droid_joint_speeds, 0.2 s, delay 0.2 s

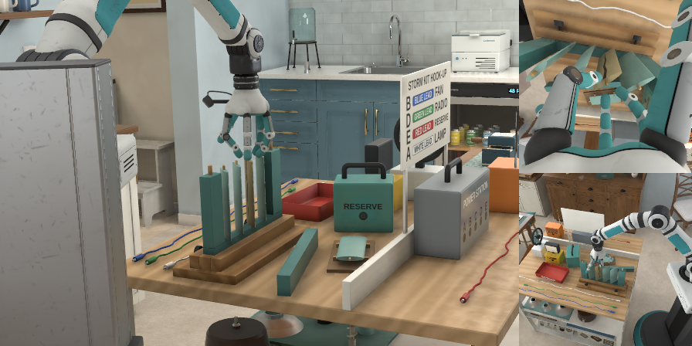R joints 27 41 87 0 52 41, 599 -271 246, 0 0 -100, 38 -92 0, 32, tips 0 -23 146, 113 -37 129, 15 20 147, -14 19 147, -109 -36 133. Torso joints 867. Base. Camera -1334 -474 620, 97 9 -21, 8 -100 -4

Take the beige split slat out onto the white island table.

[0.00, 0.07, 0.00, 0.00, -0.07, 0.00, 0.88, 0.000, 0.022, -0.012, 0.000, 0.000, 0.000, -0.010, -0.016, -0.012, 0.014, -0.019, -0.012, 0.004, 0.004, 0.007, 0.000, 0.000, 0.000, 0.00]
